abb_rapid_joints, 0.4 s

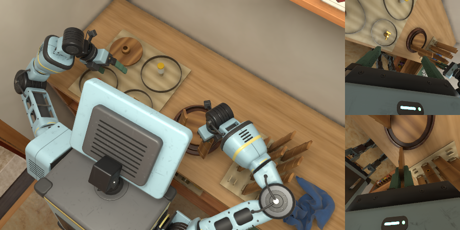R joints 133 36 -107 109 -64 83 3, 406 -143 1134, -5 2 -100, 91 -41 -6, 10. L joints 77 66 -24 118 105 -103 71, 393 309 1217, 25 -42 -87, 26 -84 48, 110. Torso joints 492. Base. Camera 22 -234 2292, 30 21 -93, 57 -82 0
T_ROB_R: MoveAbsJ [133.0,35.6,-107.2,109.4,-64.3,83.4,3.0], vmax, fine, tool0;
T_ROB_R: g_MoveTo 9.7;
T_ROB_L: MoveAbsJ [76.8,65.6,-23.8,117.7,105.1,-102.6,70.8], vmax, fine, tool0;
T_ROB_L: g_MoveTo 110.0;
Set_torso [491.8];
Set_base [0.0,0.0,0.0];

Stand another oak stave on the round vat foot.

T_ROB_R: MoveAbsJ [129.4,21.5,-103.7,100.7,-64.2,83.3,-10.1], vmax, fine, tool0;
T_ROB_R: g_MoveTo 0.0;
T_ROB_L: MoveAbsJ [76.6,65.5,-23.9,117.8,105.0,-102.4,70.8], vmax, fine, tool0;
Set_base [-0.2,-0.1,0.0];
